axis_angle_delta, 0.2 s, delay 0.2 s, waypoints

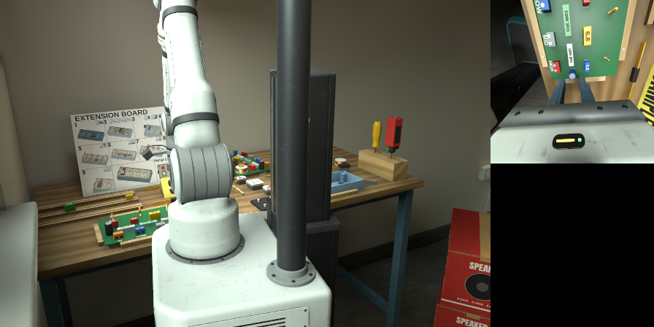R 82 -357 80, 0 1 -100, 22 -98 -1, 27. Base. Camera 142 766 544, -21 -93 -31, -97 23 -2

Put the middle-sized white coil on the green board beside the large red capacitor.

position: 0.0 0.0 3.6; rotation: -0.88 0.06 -0.46 0.3
base: 0.1 0.0 0.0
